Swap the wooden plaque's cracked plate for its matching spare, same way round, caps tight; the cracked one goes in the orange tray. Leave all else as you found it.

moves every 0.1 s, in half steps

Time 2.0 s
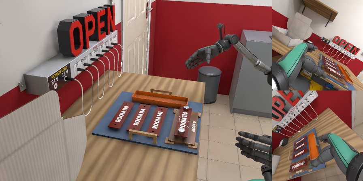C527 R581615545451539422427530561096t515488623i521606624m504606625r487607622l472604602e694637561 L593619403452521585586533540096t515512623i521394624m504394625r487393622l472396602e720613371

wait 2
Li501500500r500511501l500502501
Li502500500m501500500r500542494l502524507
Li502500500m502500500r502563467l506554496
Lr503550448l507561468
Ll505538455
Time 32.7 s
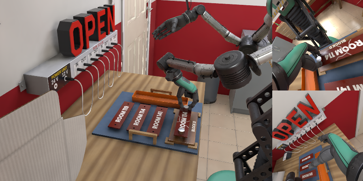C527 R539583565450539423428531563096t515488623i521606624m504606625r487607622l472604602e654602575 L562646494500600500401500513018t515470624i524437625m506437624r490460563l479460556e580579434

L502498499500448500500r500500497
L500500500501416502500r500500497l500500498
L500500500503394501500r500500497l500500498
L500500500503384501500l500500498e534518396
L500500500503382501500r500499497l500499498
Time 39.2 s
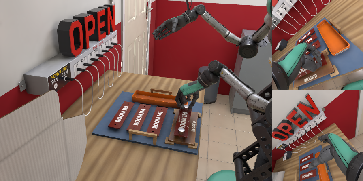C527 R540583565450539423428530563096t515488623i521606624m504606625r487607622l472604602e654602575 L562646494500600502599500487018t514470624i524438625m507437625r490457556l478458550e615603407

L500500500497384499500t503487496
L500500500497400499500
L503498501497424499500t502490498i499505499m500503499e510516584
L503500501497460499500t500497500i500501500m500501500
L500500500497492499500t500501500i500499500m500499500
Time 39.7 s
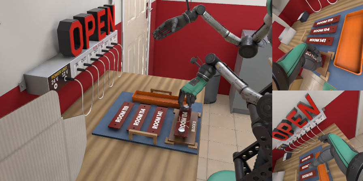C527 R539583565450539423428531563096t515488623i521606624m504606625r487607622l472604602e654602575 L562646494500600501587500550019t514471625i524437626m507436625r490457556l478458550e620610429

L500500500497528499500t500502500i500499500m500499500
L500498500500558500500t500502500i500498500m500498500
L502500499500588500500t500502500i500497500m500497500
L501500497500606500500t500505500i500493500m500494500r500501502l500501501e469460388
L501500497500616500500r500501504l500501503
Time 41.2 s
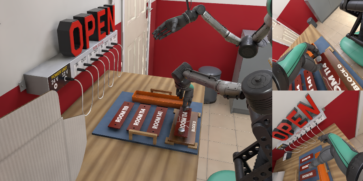C527 R539583565449539423428530563096t515488623i521606624m504606625r487607622l472604602e654602575 L562646493499600500451499413034t514478625i524429626m507428625r490460566l479460559e591582402

L502500503499618498500
L502498503499618498500
L502498503498618501500t501499500i500503500m500501500e460478605
L501498502498618501500t501494500i500507500m500505500
L500498500497618499500t500494500e473468597
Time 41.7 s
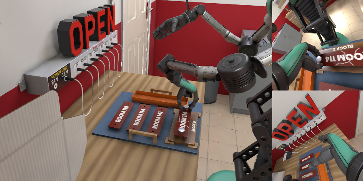C527 R539583565449539423428530563096t515488623i521606624m504606625r487607622l472604602e654602575 L562646494499600501400499497027t515475625i524434626m507431625r490460566l478461560e580579427

L502498499497606499500t500495500i500506500m500505500
L500498500496586500500t500495500m500505500
L500498500497556499500t500496499i500504499m500502499r500500499
L500498500498526501500t501491497i499506497m499503498r500500497l501499498
Lt500489496i499507497m499504498
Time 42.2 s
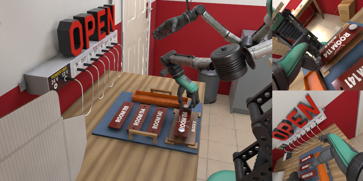C527 R539583565450539423428530563096t515488623i521606624m504606625r487607622l472604602e654603575 L562646494500600500412500548019t516470624i524438625m506436625r490460564l479461559e578575439

Lt500492497i499505498m500503499r500500497l501499497
Lt500491498i499506499m500503499r500500497
Ll501500498
Lr500500497l500500498
L501498502
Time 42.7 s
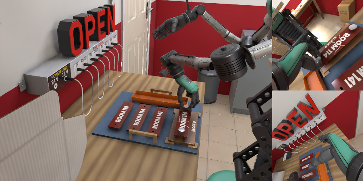C527 R539583565450539423428530563096t515488623i521606624m504606625r487607622l472604602e654603575 L562646494499600500412500548018t515470624i524438626m506436625r490460560l479460555e578575439

Lr500499497l500500498
hold
Lr500499497l500499498
hold
L503498501500494500500
L503498501500472500500r500499499l500499498
L503498501502444499500
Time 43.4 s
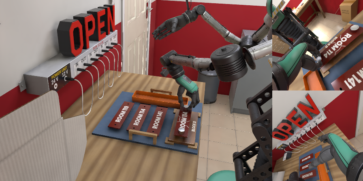C527 R539583565450539423428531563096t515488623i521606624m504606625r487607622l472604602e654603575 L562646494499600500409500541018t515470624i524438626m506436625r490458557l478459552e578575438

L500498500502414499500
L500498500502394499500e512516421
L500498500502384499500
L500498500503384501500
L500498500503384501500
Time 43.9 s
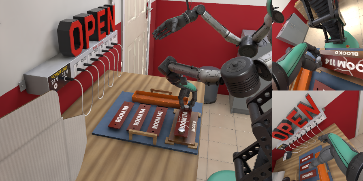C527 R539583565450539423428530563096t515488623i521606624m504606625r487607622l472604602e654602575 L563646494500600500411500455018t515470624i524438626m506436625r490458556l478458551e583580419

L498498501503384501500e540504398
L498498501502382499500
L498498501502384499500
L501498502503392501500t501489497i498507498m500504499r500499500e549510437
L500498500503400501500t501487496i498509497m500505498e554526454
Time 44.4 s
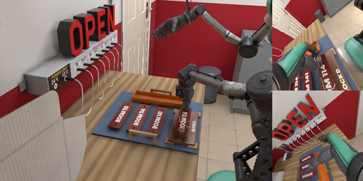C527 R539583565450539423428530563096t515488623i521606624m504606625r487607622l472604602e654602575 L563646494500600499490499401018t515470624i524438626m506436625r490457556l478458551e593581397

L500500500503402501500
L500500500502400499500
L498498501500396500500
L498498501500390500500t503487496
L498498501501384502500
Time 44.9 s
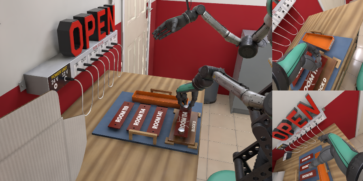C527 R539583565450539423428530563096t515488623i521606624m504606625r487607622l472604602e654603575 L563646494501600500571500430017t514470624i524438625m506436625r490457556l478458551e607592396

L500500500498382501500
L500500500498382501500
L500498500498382501500
L500498500497390499500e526540615
L503500501497408499500
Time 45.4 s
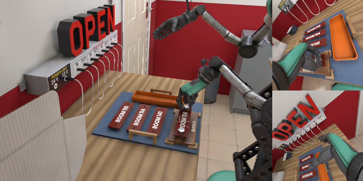C527 R539583565450539423428530563096t515488623i521606624m504606625r487607622l472604602e654602575 L562646494500600501597500524017t514470624i524438625m506436624r490457556l478458550e618608420

L503498501497436499500t501493498i499505498m500503499
L503500501t500499500i500501500m500501500
L501498502499504498500t500501500i500499500m500499500
L500498500500538500500t501501500i500498500m500498500
L500498500500568500500t501502500i500498500m500498500
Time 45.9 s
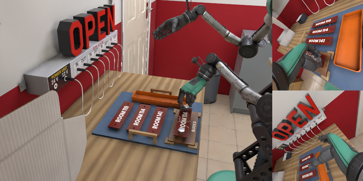C527 R539583565450539423428531563096t515488623i521606624m504606625r487607622l472604602e654602575 L562646494500600500591500540021t514472624i524437625m506434625r490457556l478458550e619609426

L502500499498594501500t500502500i500497500m500497500e473470400
L502500499498610501500t500506500i500492500m500495500r500501502l500501501
L501500497500616500500r500500504l501502505
L500498500501618497500r500501504l500501504
L500498500501618497500t501501500r500503505l500500504
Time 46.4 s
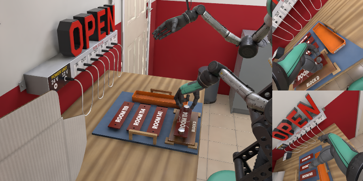C527 R539583565450539423428530563096t515488623i521606624m504606625r487607622l472604602e654602575 L563646494500600499587500451034t514478624i524429625m506429625r490457560l478460554e611598401

L500496500502614499500r500503504l500501504
L499498498502608499500r500501505l501501504e439426467
L496498498502604499500r500500502l501501503
L494498497500600500500r500500502
L497498499502600499500r500500501
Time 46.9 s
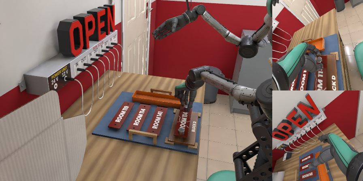C527 R539583565449539423428530563096t515488623i521606624m504606625r487607622l472604602e654602575 L563646494499600499512499401034t515478624i524428625m506429625r490460565l479461559e597582395

L498498501502606499500
L499498503501612497500
L501498502499616498500
L502500503499618498500
L501500502499618498500e456486603
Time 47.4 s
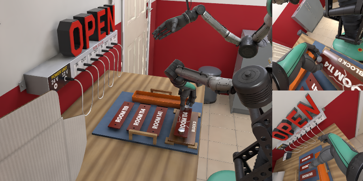C527 R539583565450539423428530563096t515488623i521606624m504606625r487607622l472604602e654602575 L562646494499600500425500434034t515478624i524428625m506429625r490460566l479461559e586581412

L503498501497618499500t500499500i500502500
L500498500498618501500t500495500i500505500m500506501e467468601
L501498502497616499500i500505500m500509500
L500498500496602500500t500496500i500505500m500505500
L502500499496582500500t500496500i500505500m500504500
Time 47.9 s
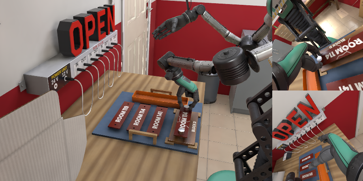C527 R539583565450539423428530563096t515488623i521606624m504606625r487607622l472604602e654602575 L563646494500600501404500527023t515473624i524434626m506436625r490460566l479461559e578575436

L499500498498550501500t500496500
L500500500500522500500t500496500i499501500m501500500
Lt500497499i499503499m500502499
Lt500492498i499506498m500505498r500500497l500500498
Lt501488496i499509497m499507497l501500497
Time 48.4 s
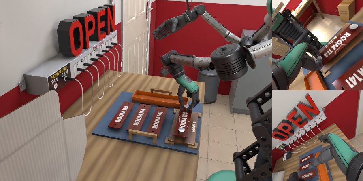C527 R539583565450539423428530563096t515488623i521606624m504606625r487607622l472604602e654602575 L563646494500600500412500548019t515470624i524435626m506437625r490460565l479461559e578575439

Lr500500497
L500498500500490500500t501488497i499509498m500507498r500500497l501499497
L499498498500466500500r500500497
L499500498500436500500r500500497l500500498e501508462
L499500498500408500500t501487496r500500497l500500498
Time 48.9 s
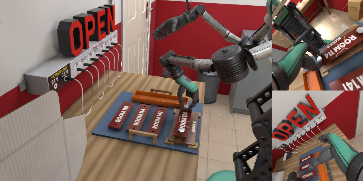C527 R539583565450539423428530563096t515488623i521606624m504606625r487607622l472604602e654602575 L563646494500600500404500527017t514470624i525437626m506438625r491460560l479460555e578576436

L499500498502392499500t502488497i498507498l500500498
L499500498503384501500t502490497i498506498m500505498r499499498l500499498e521518402
L499500498503382501500
L499498498502382499500t502491498r500499499l500499499
L499500498502382499500t502489497r500499499l500499499
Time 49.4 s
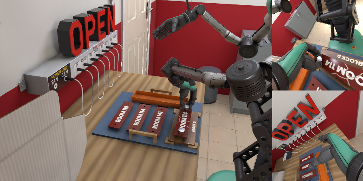C527 R539583565450539423428530563096t515488623i521606624m504606625r487607622l472604602e654602575 L563646494500600499424499435018t514470624i524437625m506438625r490459557l479459552e584580413

L499500498503382501500t503487496i499507498m499506497e543496403
L500498500503384501500r500499499l500499499
L503498501503390501500r500499499e555516435
L503498501503394501500i499508498r500498499e571546458
L503500501503396501500
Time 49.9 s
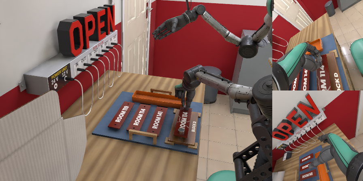C527 R539583565450539423428531562096t515488623i521606624m504606625r487607622l472604602e654602575 L563646493500600499513499401017t515470624i524437625m506439625r490458556l478458551e598583395

L504498502503398501500
L504498502501394502500
L502498503500388500500
L501498502500384500500
L501498502500382500500
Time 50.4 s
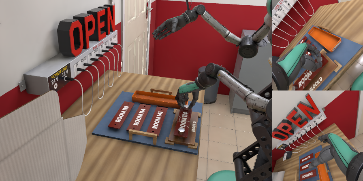C527 R539583565450539423428530563096t515488623i521606624m504606625r487607622l472604602e654602575 L562646493501600501588500453017t515470624i525437626m505439624r490457556l478458551e612598401

L502498503498382501500
L502498503498382501500
L502498503498398501500
L502500503497418499500
L502500503497450499500
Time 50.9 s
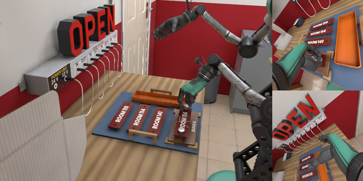C527 R539583565450539423428530563096t515488623i521606624m504606625r487607622l472604602e654602575 L562645493499600501591500542017t515470624i525437626m505439624r490457556l478458551e621610427

L503498501497478499500
L503498501
hold
Lt502486496m501504499
hold
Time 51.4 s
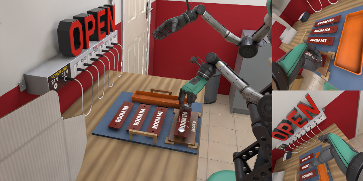C527 R539583565450539423428530563096t515488623i521606624m504606625r487607622l472604602e654602575 L563645494500600500586500550017t515470624i525437626m506439625r490457556l478458551e622611430

L500502500
hold
Lt502488497
Lt502489497
hold
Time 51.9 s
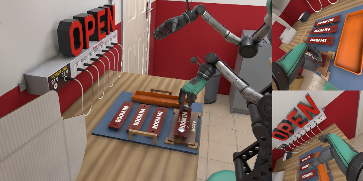C527 R539583565450539423428530563096t515488623i521606624m504606625r487607622l472604602e654602575 L563645494500600500586500550017t515470624i525437626m507438625r490457556l478458551e622611430

hold
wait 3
L500498500t502490498i498507498m499504499
L500496500
L500494500
L500494500i499506498m500503499
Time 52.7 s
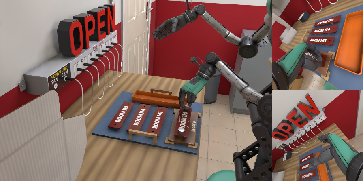C527 R539583565450539423428530563096t515488623i521606624m504606625r487607622l472604602e654602575 L563645493500600500587500550017t516469624i524437626m506439625r490457556l478458551e622611430

Lt501493498m500502499
L500496500t500495498i499504498m500501499
Lt499499500i500501500r499501501l500501501
Lt498505502i501496502m501497501r500503509l501503508
Li501497501
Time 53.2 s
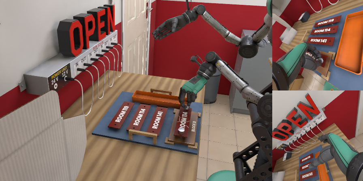C527 R539583565450539423428530563096t515488623i521606624m504606625r487607622l472604602e654602575 L563644494500600500586500550011t516465623i524440625m506439625r490459558l478460553e622611431

hold
hold
Lr500500502l500500501
Ll500500501
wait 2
L500490500t500505500i500494500m500495500e492498498
L500480500500504500500t500511500i500489500m500489500
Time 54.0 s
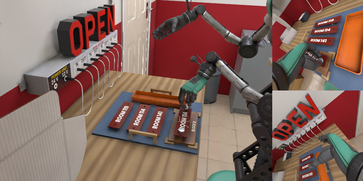C527 R539583565450539423428530563096t515488623i521606624m504606625r487607622l472604602e654602575 L563644494500600500586500550018t515469625i524437625m507436625r490460566l479461560e621611430

L501478502494522497500t500511500i500489500m500489500
L501484502487542494500
L502490503483554494500
L503494505484558496500
L506496506483560498500
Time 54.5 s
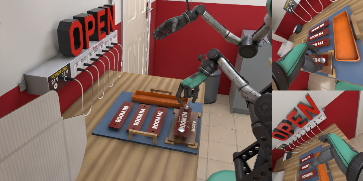C527 R539583565450539423428530563096t515488623i521606624m504606625r487607622l472604602e654602575 L563640494502599489598500517039t515480625i524426625m507426625r490460566l479461560e616608425

L508498505481560499500e473482462
L509498507482558501500e472480463
L506498506483558503500
L508500505484558505500
L509500504482558506500
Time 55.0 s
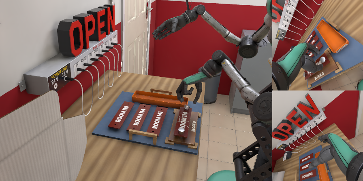C527 R539583565450539423428530563096t515488623i521606624m504606625r487607622l472604602e654602575 L564640495490596475594501465039t515480625i524426625m507425625r490460566l479461560e610604415

L511500503483558507500
L509500504485558511500
L511502503488560512500
L511500503489558513500
L513502502489556513500e484466456
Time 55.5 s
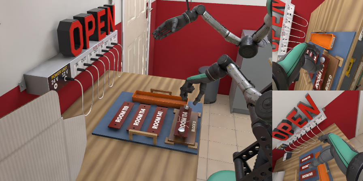C527 R539583565450539423428530563096t515488623i521606624m504606625r487607622l472604602e654602575 L566640496467591473564501423039t515480625i524426625m507425625r490460566l479461560e607598405

L513502502491552512500
L507500500493534509500
hold
L500500500
L500500500502500499500
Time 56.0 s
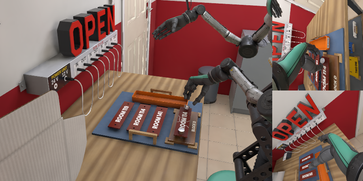C527 R539583565450539423428530563096t515488623i521606624m504606625r487607622l472604602e654602575 L568640496455587479543500410039t515480625i524426625m507425625r490460566l479461560e604593400

hold
hold
hold
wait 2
L496508498
L490518494t500496500i500502500m500503500
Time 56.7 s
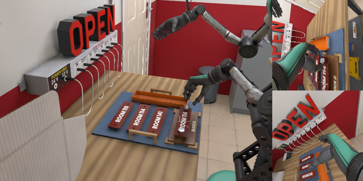C527 R539583565450539423428530563096t515488623i521606624m504606625r487607622l472604602e654602575 L567640496456587479543500410039t515480625i524426625m507425625r490460566l479461560e605593400

L486526492t500490500i500508500m500509500
L487524494t500489500i500511500m500512500
L490520494t501495499i499502500m500502499r500500499
L494514497t500499500i499501500m500502500r499500500
L496508498i499500500m500501500
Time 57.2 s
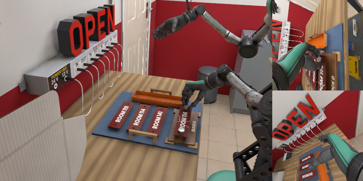C527 R539583565450539423428530563096t515488623i521606624m504606625r487607622l472604602e654602575 L564646495456587479543500410023t515471624i523433625m507434625r490460566l479461560e605593399

Lt500495499i500504499m499505499r500500499l500500499
L500500500498500501500t501491498i500505499m499506498r500500497l500500497
Lt501490497i500505499l501500497
Lt500490497m500507498r500500497
Lt500493498m500505498l501500499
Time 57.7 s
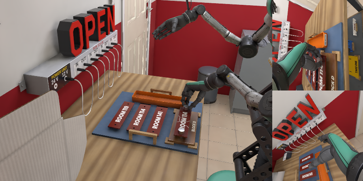C527 R539583565450539423428530563096t515488623i521606624m504606625r487607622l472604602e654602575 L564646494455587479543500410016t516468624i523439624m506435625r490460563l479461557e605593399

Lt500498500i500499500m500502500r500500501l499500500
Lt500501500i500498500m500499500l499500501
Lt499502500i500497500
Lt499502500i500497500m500498499
Lt500503500i500497500m500497500
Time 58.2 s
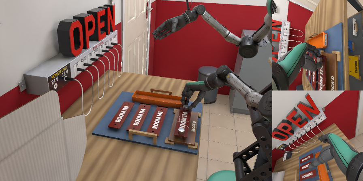C527 R539583565450539423428530563096t515488623i521606624m504606625r487607622l472604602e654602575 L564646495455587479543500410021t516471624i523436624m506434625r490460564l478461557e605593399

Lt500507500i500494500m500494500
Lt500507500i500493501m500494500r500500501l501500501
Lr500500502l501500502
Lt499503500i500497501
L499498498501502497500
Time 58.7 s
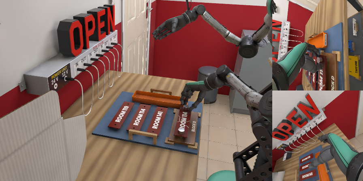C527 R539583565450539423428530563096t515488623i521606624m504606625r487607622l472604602e654602575 L564646495455587479543500410036t515478624i523428625m506427625r490460565l479461559e605593399

L496498498502514487500i500499500
L494496497503526477500
L491494493503534470500
L491494493504536467500
L490496494504536467500
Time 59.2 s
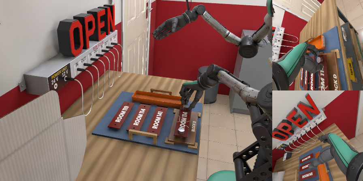C527 R539583565450539423428530563096t515488623i521606624m504606625r487607622l472604602e654602575 L564646494469594489521495402037t515479624i523427625m506427625r490460566l479461559e599585394

L491496496505536469500
L491498496505534469500
L491500496504534467500
L491502496503532470500
L492502498502526476500t500498500i500502500m500502500
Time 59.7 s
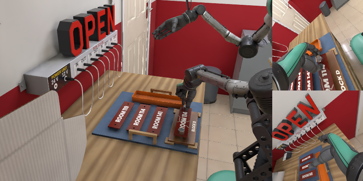C527 R539583565450539423428530563096t515488623i521606624m504606625r487607622l472604602e654602575 L562646493493600498490498401037t515479624i523427625m506427625r490460566l479461559e592577396

L497502499503516485500t500492500i500508500m500508500
L500500500501506495500t500499500i500501500m500501500
Lt500494499i500502499m500502499r500500499l500500499
Lt500498500i500504500m500504500r500500501l500500501
Lt500497500i500504500m500504500l500500501
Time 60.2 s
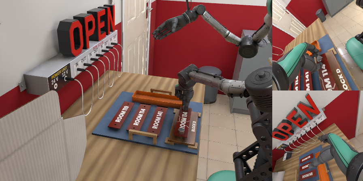C527 R539583565450539423428530563096t515488623i521606624m504606625r487607622l472604602e654602575 L562646493500600500483500401026t515473624i523432625m506432625r490460565l478461559e591577398

Lt500498501i500503501m500504501r500500501
Lt500497500i500499500m500504500
Lt500496500
Lt500497499i500503499m500501499r500500499l501500499
Lt500494498i500506499m500502498r500500497l501500497
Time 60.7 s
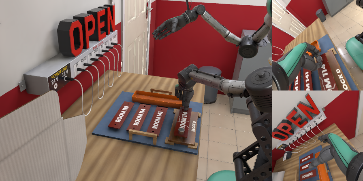C527 R539583565450539423428530563096t515488623i521606624m504606625r487607622l472604602e654602575 L562646494500600500483500401020t515470624i524434625m506436625r490460566l479461560e591577398

Lt500496499i500505500m500502499
Lt500495499i499504499m500503499r500500497l501500497
Lt501493498r500500497l501500497
L500500500i499505499m500503499r500500497
Lt501491498i499506499m500504499r500500497l500500498
